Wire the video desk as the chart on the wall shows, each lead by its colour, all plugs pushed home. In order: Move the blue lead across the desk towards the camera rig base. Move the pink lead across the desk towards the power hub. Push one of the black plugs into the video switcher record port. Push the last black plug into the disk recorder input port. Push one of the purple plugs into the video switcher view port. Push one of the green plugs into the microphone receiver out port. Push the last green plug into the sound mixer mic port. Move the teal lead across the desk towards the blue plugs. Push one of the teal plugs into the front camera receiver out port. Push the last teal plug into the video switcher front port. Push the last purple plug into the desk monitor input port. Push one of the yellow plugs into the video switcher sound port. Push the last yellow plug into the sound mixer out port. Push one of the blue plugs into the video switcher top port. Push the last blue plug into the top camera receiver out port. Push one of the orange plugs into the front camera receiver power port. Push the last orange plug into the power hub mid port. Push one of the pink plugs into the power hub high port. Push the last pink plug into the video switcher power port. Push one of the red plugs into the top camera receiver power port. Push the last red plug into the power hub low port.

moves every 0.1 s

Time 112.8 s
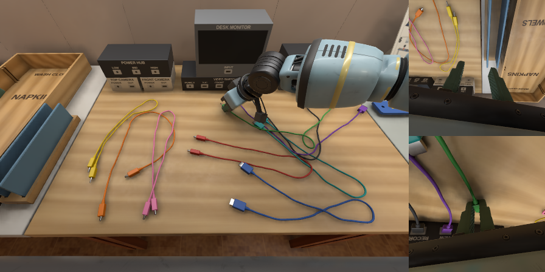C553 R521606358469587539421500439011e596538291 L404552313507597525404500527045e358531242 E500553

R499491500
R500480501
R503467500501501500500
R508460499500502500500
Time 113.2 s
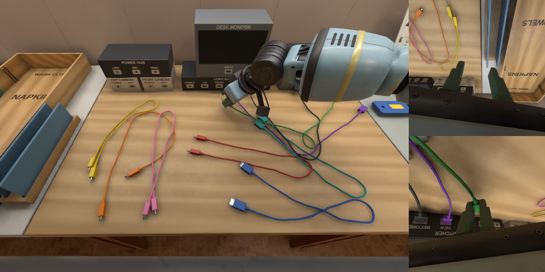C553 R521598358469587540421500439011e597534290 L404552313507597525404500527045e358531242 E500553

R520459500500504500500e515478491
R534467500500507500500e523479485
R549480499500510500500
R558493498499512500500
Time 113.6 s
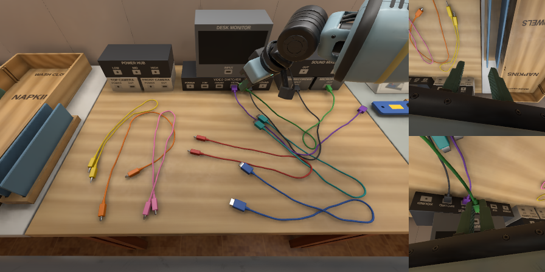C553 R535583357473586543415500447011e607527284 L404552313507597525404500527045e358531242 E500553

R562498499500513500500
R562498499500513499500e532499474
R562499498500513499500e529499474
R562499498500513500500e527502474
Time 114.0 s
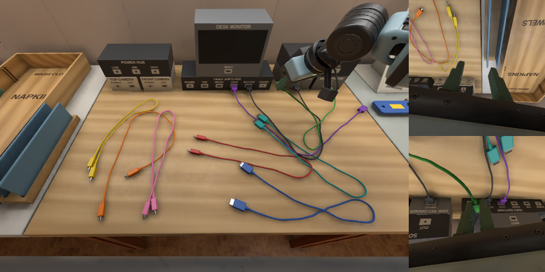C553 R562582356483586547406500465011e621527272 L404552313507597525404500527045e358531242 E500553

R563500498500513500500e525502473
R563501498499513500500
R562499498499513500500
R562499498500513499500
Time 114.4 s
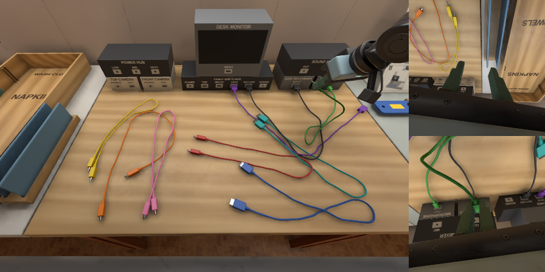C553 R589582355491587549401499484011e631529261 L404552312507597525404500527045e358531242 E500553

R558500501500512499500e512502482
R552501507500511500500
R537502516500508500500
R520505523500504500500
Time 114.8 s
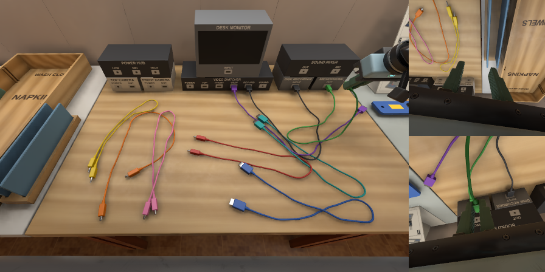C553 R612583358499587550400499500011e634531257 L404552313507597525404500527045e358531242 E500553

R507505524
R501504521
R499502512
hold
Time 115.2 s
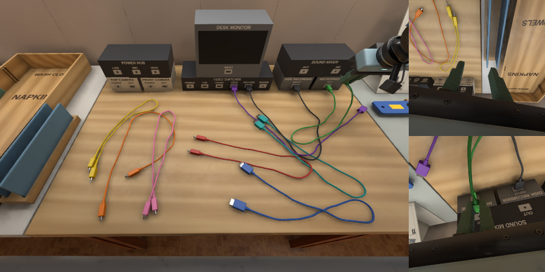C553 R613585366500587550400499501011e629532264 L404552313507597525404500527045e358531242 E500553

hold
hold
R502503509503500500500
R504506517505500500500
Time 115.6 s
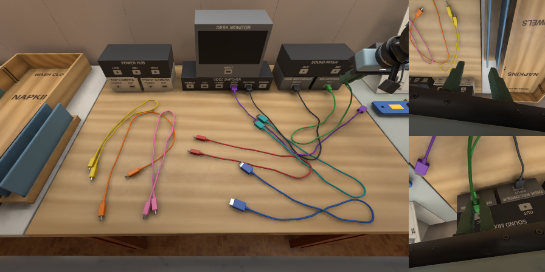C553 R614585367500586551400499501011e629532264 L404552313507597525404500527045e358531242 E500553

R504507519504500500500
R502503518e490501511
R500501515501500499500e489498512
R500499513
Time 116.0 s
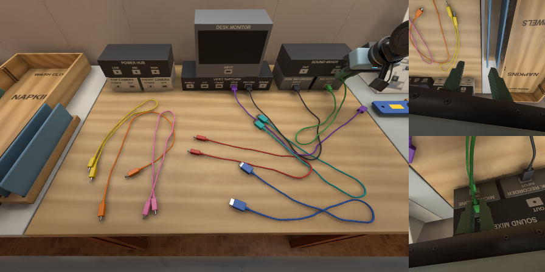C553 R615587375500584554400500501011e625533269 L404552313507597525404500527045e358531242 E500553

R500500512501501500500
R500500514
hold
R501500510
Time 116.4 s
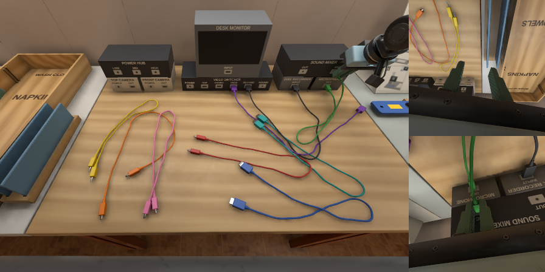C553 R615587378501585553400500501011e622534273 L404552313507597525404500527045e358531242 E500553

hold
hold
R501500505
R500500503
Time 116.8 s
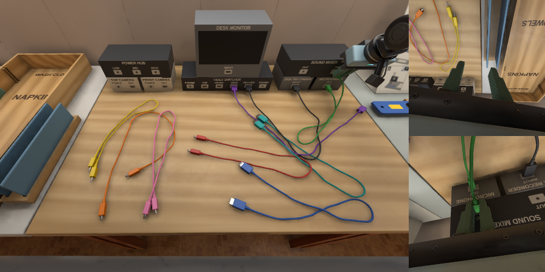C553 R615587378501585553400500501011e622534273 L404552313507597525404500527045e358531242 E500553

R500500507
R500500511
R500500513
R500500512
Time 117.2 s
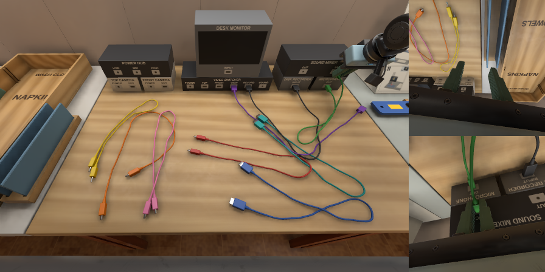C553 R615587379501585552400500501011e621534275 L404552313507597525404500527045e358531243 E500553

hold
R501500512
hold
hold
R500500507
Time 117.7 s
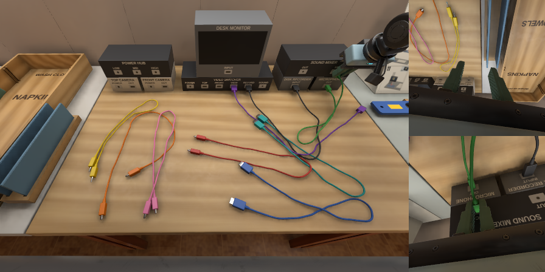C553 R615587379500585552400500501011e620535275 L404552313507597525404500527045e358531243 E500553

R500500502
R500500500
R500500499
hold
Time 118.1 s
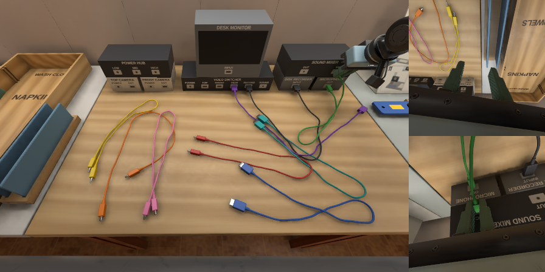C553 R615587378501584555400500501011e623534272 L404552313507597525404500527045e358531242 E500553

hold
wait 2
R500499498500500500518 L510502500500503500506
R500499497 L522505501499508501512
R500495491 L536508503498513501500
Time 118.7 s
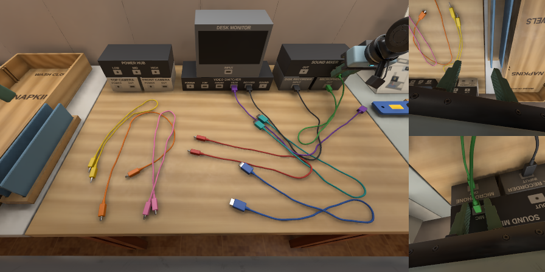C553 R615587377501584555400500501029e623534271 L409553313508597524405500533057e359531244 E500553

R500490483 L546511505497517501505
R498484471499500500500 L555513505497520502500
R494483460498501500500e522488470 L558513504497521502506e523493539
R487486452496502500500e520489469 L560514504497521502500e527493541
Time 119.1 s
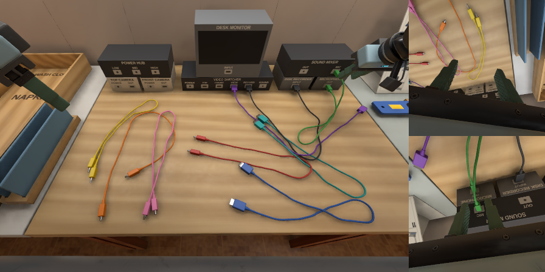C553 R614581365501584554400500502029e631530261 L431558314511598516419500558068e367529259 E500553

R480492448493503500497e517493472 L560514505497521502506e532496542
R475498447491504501500e513496478 L559514505497521502500e536497540
R471501446490504501500e510498481 L559514506498521502500
R470502445490504501497e507497485 L559514505498522503500
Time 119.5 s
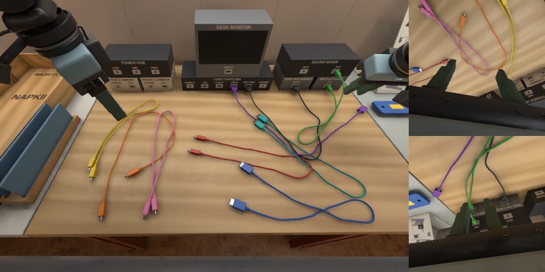C553 R605579345503589546400500507026e637528250 L454564316512599509438500579074e383527278 E500553

R469502445489505501494 L559514505499522503500
R469503445489505501500 L559514506499521503500
R470502446490504501497 L558514506499521503500
R472502450490504501500 L558514506499522503500e556501523
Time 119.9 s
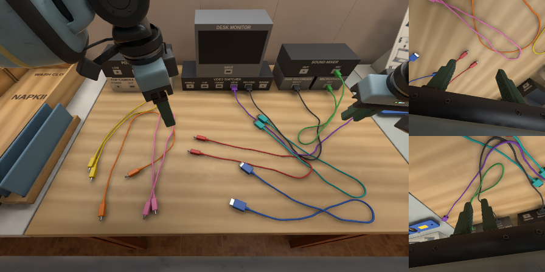C553 R589580319504595531401500514017e639528246 L484571318508600502471500596074e407528292 E500553

R475502455491504501500 L559514506500522503500
R481501466493503501500 L559513506500521503500
R488501478495501501500 L557514506500520504500
R493501489 L554512506501520503500
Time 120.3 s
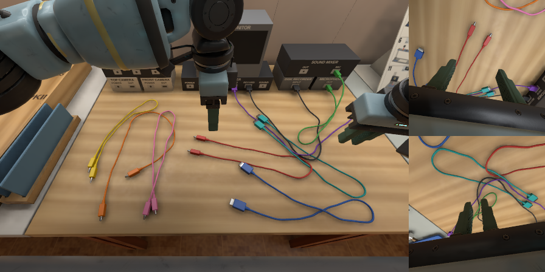C553 R581580304504598522402500518017e639528245 L510577320503600499503501600074e434530298 E500553

L549511506501518502500e553501498
L536508505501513502500
L523505504501509501500
R500500500 L511503503501504500500
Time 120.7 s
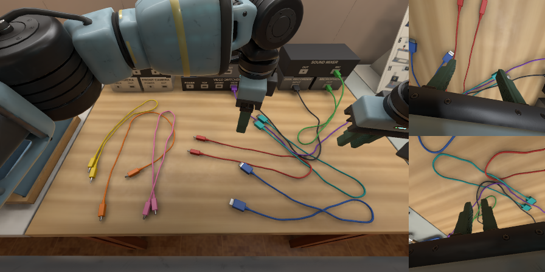C553 R580580303504598521402500518017e639528245 L526581321500600499525501597074e453531296 E500553

hold
hold
hold
hold
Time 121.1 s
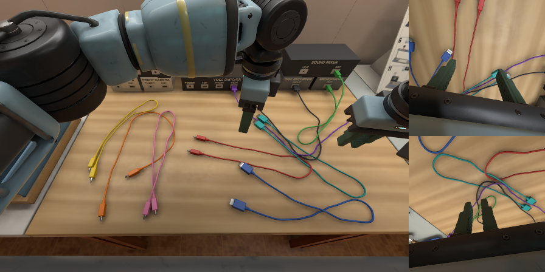C553 R580580303504598521402500518017e639528245 L527581322500600500525500597074e454531296 E500553

hold
B498498500
B493492500
B486484500
B480477500
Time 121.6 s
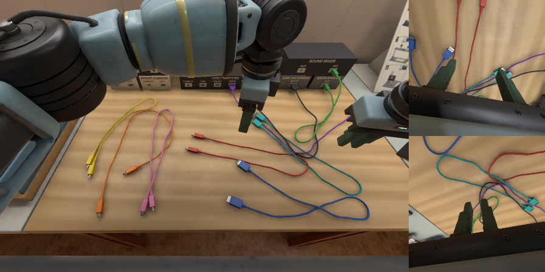C554 R580580303504598520402500518017e640528245 L527581322501600500525500597074e454531296 E500553

R502500498500501501500 B476472500
B475470500
R500500500500500500500 L500500500 B477472500
B481478500
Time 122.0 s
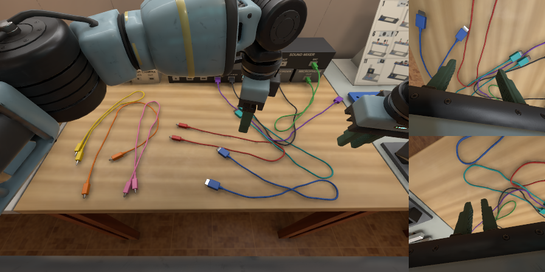C553 R580580303504598521402500519017e639528246 L527581322500600500525500597074e453531297 E500553

B487485500
B494493500
hold
hold
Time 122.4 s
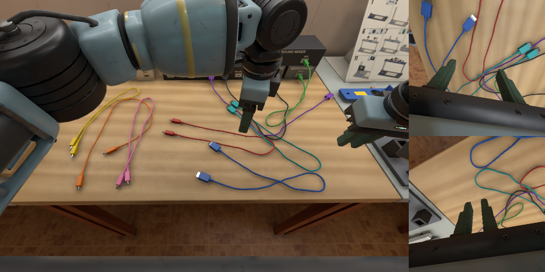C553 R580580303504598521402500519017e639528246 L527581322500600500525500597074e453531296 E500553

hold
hold
hold
hold
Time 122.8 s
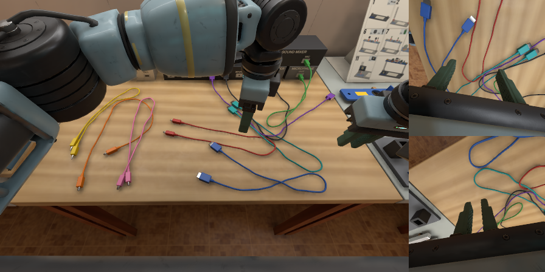C553 R580580303504598520402500519017e639528245 L527581322500600500525500597074e454531296 E500553

hold
R500505501500496500500 L500509500
R500510502500491500500 L501520500
R500516504500486500500 L501532500
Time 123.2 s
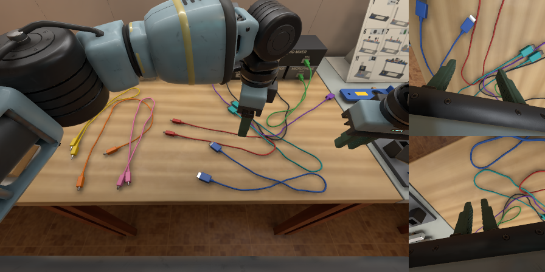C553 R580583304502598521400500510017e639529245 L527587322500600500525500597074e454533297 E500553

R499520505500482500500 L501539499
R499522506500480500500 L501540500
R499522506500479500500 L501536500e502516500
R499522505500479500500 L501528500
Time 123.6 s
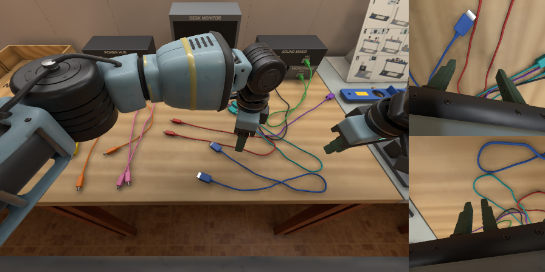C553 R580593306496598520402500479017e640532245 L528603321500600500525500597074e454542297 E500553

R499522504500481500500 L500520500
R499522504500485500500e500504502 L500510500
R500523503500489500500e499503502 L500503500
R500521501
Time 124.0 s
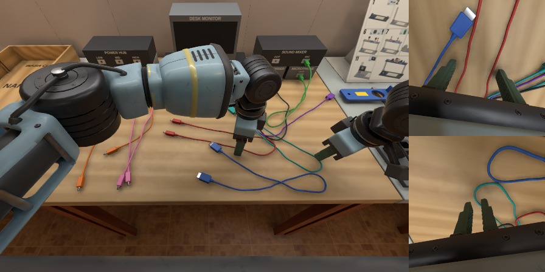C553 R580603307492598519409500459017e640535246 L528608322500600500525500597074e454545297 E500553

R500517500
R500510500
R500503500500500501483 L500500500500500500460
R500500500 L500500500500500500460
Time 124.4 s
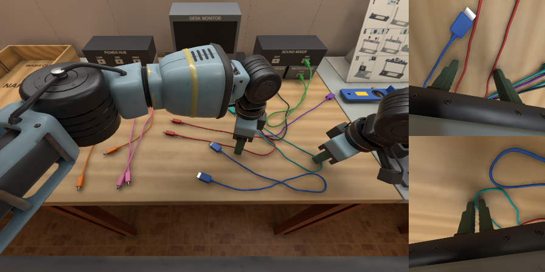C553 R580607308491598519409500459003e640536247 L528608322500600500525500597058e454545297 E500553

L500500500500500500460
L500500500500500500460
L500500500500500500490
L500500500500500500490
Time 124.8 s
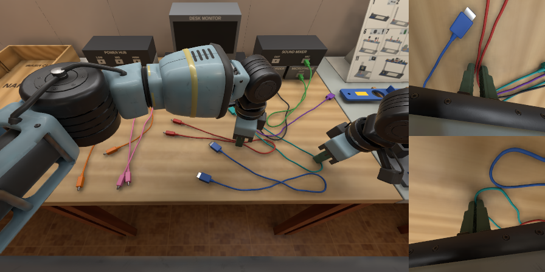C553 R580607308491598519409500459003e640536247 L528608322500600500525500597011e454545297 E500553

L500500500500500500494
L500500500500500500494
hold
hold
R500498500
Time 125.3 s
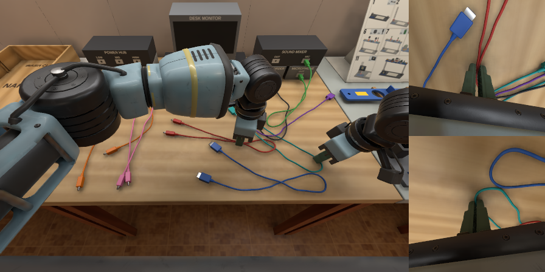C553 R580606308491598519409500459003e640536247 L528608322500600500525500597006e454545297 E500553

R502490498
R505481496 L500499500
R512477489 L500498499
R520477482 L500498500
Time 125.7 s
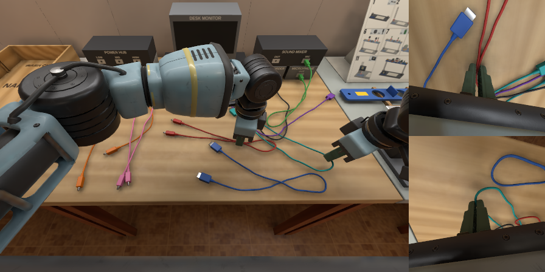C553 R583598304491598519409500459003e642535242 L528607321500600500525500597006e454545296 E500553

R524476480 L500498500
R524475480 L500498500
R522472484 L500498500
R520469489 L500497500
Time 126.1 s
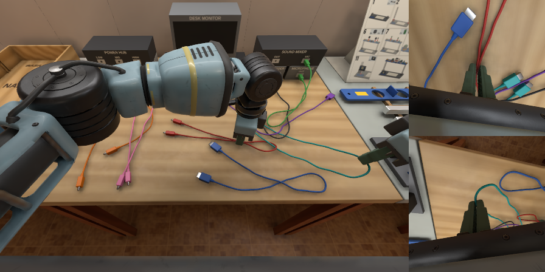C553 R593587296491598519409500459002e645537227 L528606322500600500525500597006e454544297 E500553

R518465495500500499500 L500497500
R515464499 L500497500
R512463501 L499497500
R511463503 L499497500
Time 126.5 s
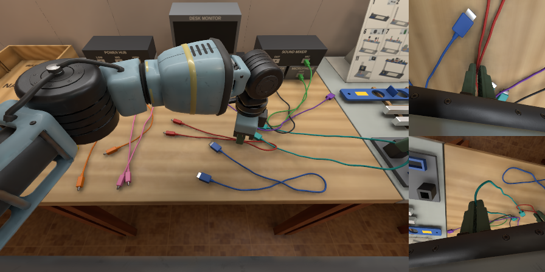C553 R600571296492598519409500459002e646537223 L528605321500600500525500597006e454544297 E500553

R510463505
R510462507 L500498500
R509462510 L500498500
R507464514 L500498500
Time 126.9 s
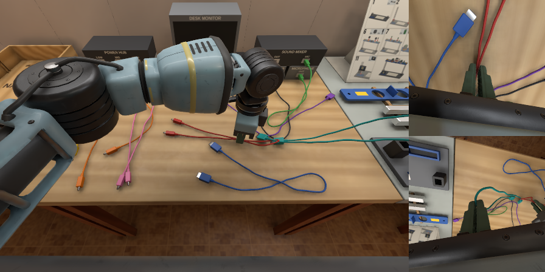C553 R604554299492598519409500459002e645532228 L528604321500600500525500597006e454543297 E500553

R505465517 L500498500
R503466519500500500500 L499498501
R502466520
R502466521 L499499500
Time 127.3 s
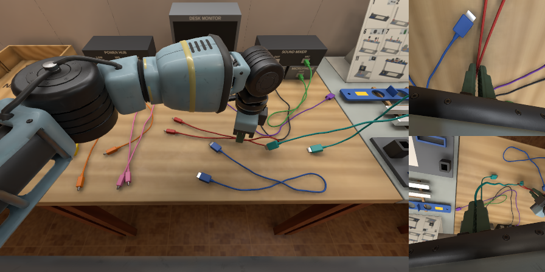C553 R605539307491598519409500459002e642526238 L527603322500600500525500597006e454543297 E500553

R502466521
R501467521
R499468522
R496468522 L499500500
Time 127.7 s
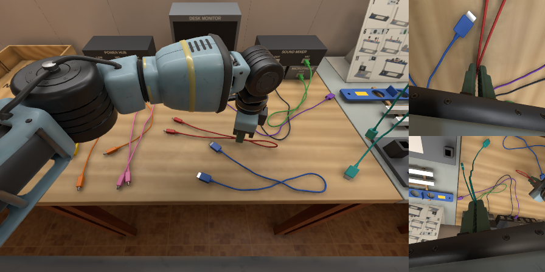C553 R606524317491598519409500459002e635517248 L527603322500600500525500597006e454543297 E500553

R494468522e479476522
R491469523e477474519 L499501500
R490470522e474473519 L499501500
R489471522e472472517 L499501500
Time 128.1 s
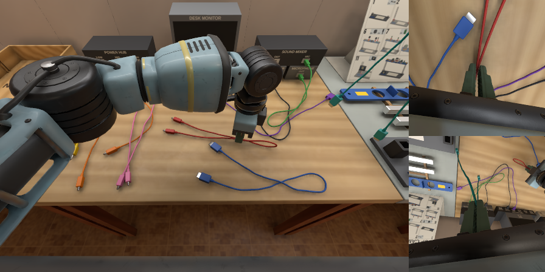C553 R602510327491598518409500459002e625506258 L527603322500600500525500597006e453543297 E500553

R491475519e474475513 L499501500
R493481514e479481509
R497490507
R499497502
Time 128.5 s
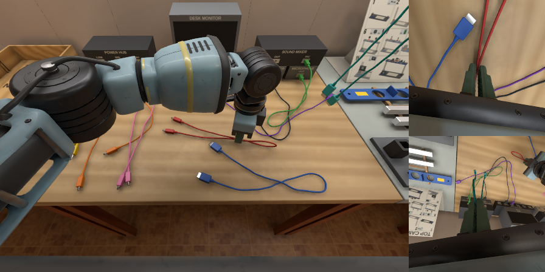C553 R600504332492598519409500459002e616498262 L527604322500600500525500597006e453543297 E500553

hold
hold
hold
hold
